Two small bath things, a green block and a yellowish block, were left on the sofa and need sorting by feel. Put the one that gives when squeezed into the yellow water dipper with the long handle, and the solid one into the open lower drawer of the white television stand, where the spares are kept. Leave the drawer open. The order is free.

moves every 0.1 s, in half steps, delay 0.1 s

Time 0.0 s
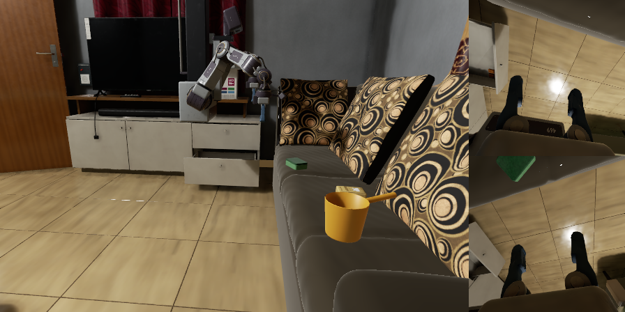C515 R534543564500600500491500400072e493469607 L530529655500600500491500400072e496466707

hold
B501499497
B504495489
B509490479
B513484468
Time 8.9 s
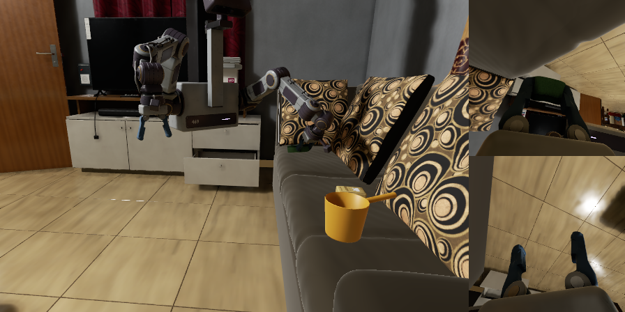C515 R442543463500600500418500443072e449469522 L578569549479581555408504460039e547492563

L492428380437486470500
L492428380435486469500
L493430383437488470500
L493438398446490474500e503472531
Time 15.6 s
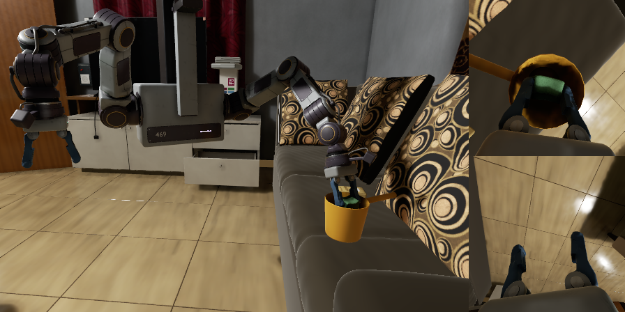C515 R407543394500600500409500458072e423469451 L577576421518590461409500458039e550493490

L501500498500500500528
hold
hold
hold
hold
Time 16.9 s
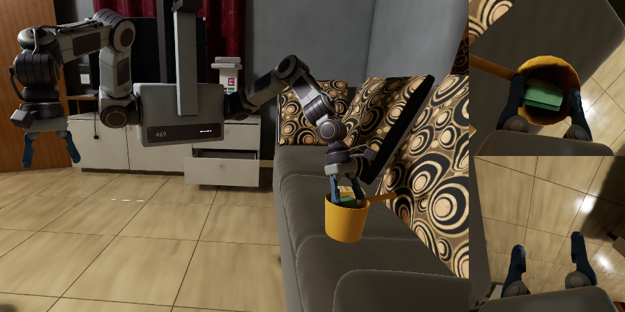C515 R407543394500600500409500458072e423469451 L577572420519590460409500458067e549490492

L523442556510470513500
L534474587514452519500
L539500606517444522500e524490546
L543516614519440523500
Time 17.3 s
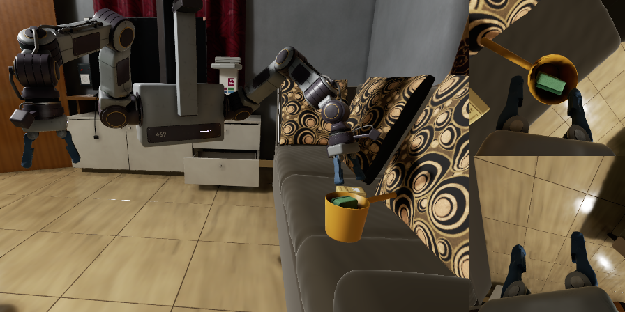C515 R407543394500600500409500457072e423469451 L581562430519593468419496442072e550484500

L542524616520440525500
L542526616520440525500
L542530616518442525500
L543536614517444522500
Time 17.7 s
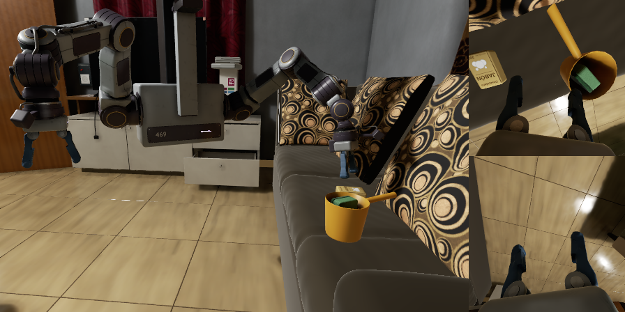C515 R407543394500600500409500458072e423469451 L588566450513598484445494416072e555486508

L541544613516450519500
L536548603515458517500
L531550590512466513500
L526544571509476510500
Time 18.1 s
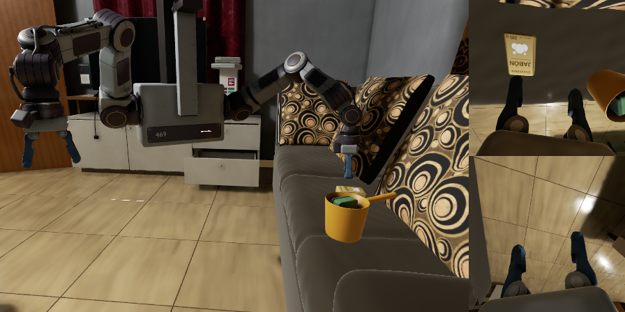C515 R407543394500600500409500458072e423469451 L595573469504600496473497404072e560490514

L518534551506482507500
L513520533
hold
hold
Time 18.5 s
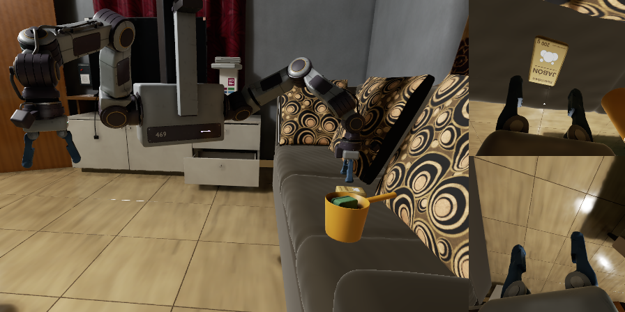C515 R407543394500600500409500458072e423469451 L598579478500600499483499402072e563493517

hold
hold
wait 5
L512518498502498501500
L522536498
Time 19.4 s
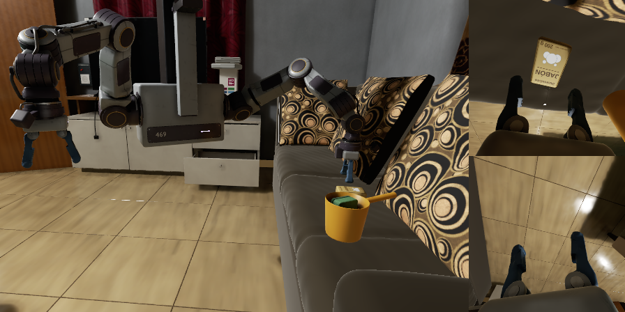C515 R407543394500600500409500457072e423469451 L599580478500600500483500401072e563493516

L529550497502498501500
L527554498
L518552499
L509546499
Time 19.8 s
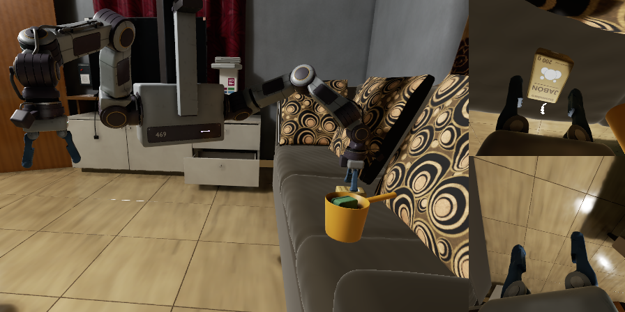C515 R407543394500600500409500458072e423469451 L603589478499600501484501401072e565500511

L502536501
L500526500
hold
hold
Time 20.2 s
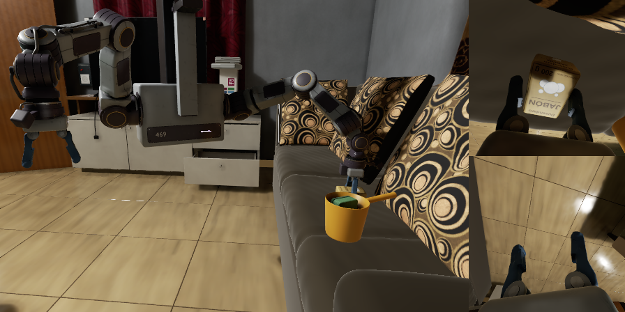C515 R407543394500600500409500457072e423469451 L604594478500600501484500401072e566503511

L500500500500498500500
L500500500500498500466
hold
hold
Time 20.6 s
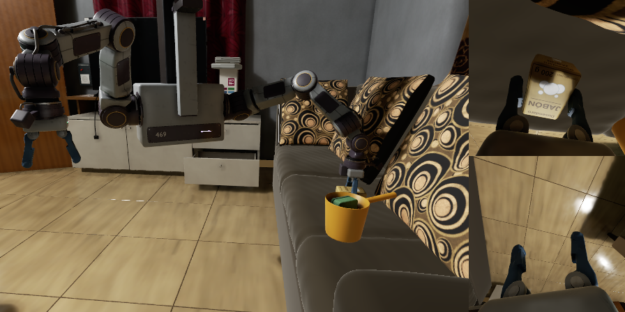C515 R407543394500600500409500458072e423469451 L604594478500600500485500401066e566503511

hold
hold
hold
hold
